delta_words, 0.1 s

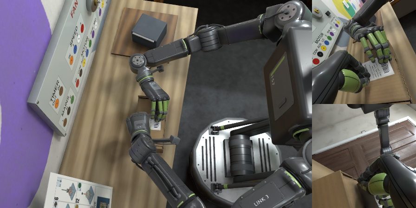R 23 1092 414, 2 61 -79, 67 -59 -44, 0, tips 12 43 124, 21 48 125, 4 52 125, -12 54 121, -28 49 109. L -39 1061 363, -2 99 14, 16 14 -98, 0, tips 14 -41 124, 21 -51 126, 4 -49 125, -13 -51 122, -27 -53 109. Base. Camera 1973, 1 92 39, 100 -1 0

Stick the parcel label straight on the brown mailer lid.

R right 1 down 3 away 1 tipaway 0t501502500i500499500m500499500r500500500 L left 3 down 1 away 33 tipnear 2 cw 5t500498499i500502499m501500500r500500500l500500500
